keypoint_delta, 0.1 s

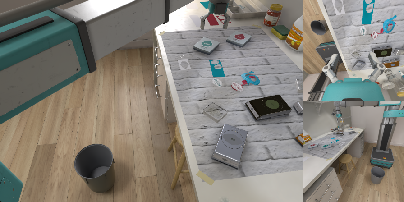R 218 392 742, 0 100 0, 100 0 0, 70. Camera 1447, -1 72 70, 100 2 0

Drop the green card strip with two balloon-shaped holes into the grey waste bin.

R542500529502501505502500498
